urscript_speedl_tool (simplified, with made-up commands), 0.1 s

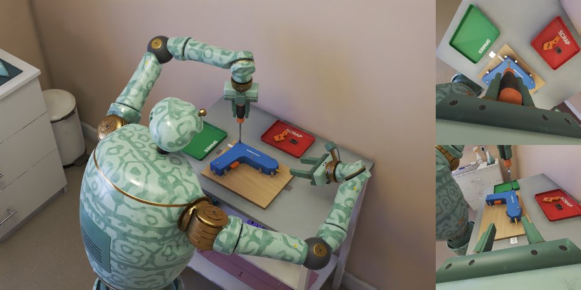R 260 1391 1311, -73 41 55, 60 1 80, 56. L 73 1316 1488, 0 100 0, 99 0 -11, 31. Base. Camera 1514, 0 70 71, 100 0 0

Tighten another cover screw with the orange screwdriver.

right: speedl(in_tool([0.000, 0.000, 0.000, 0.00, 0.00, 0.00]), a=5)
right: rq_move(126)
left: speedl(in_tool([-0.003, -0.008, 0.000, 0.00, -0.01, 2.15]), a=5)
left: rq_move(255)
set_base([0.000, 0.000, 0.00])
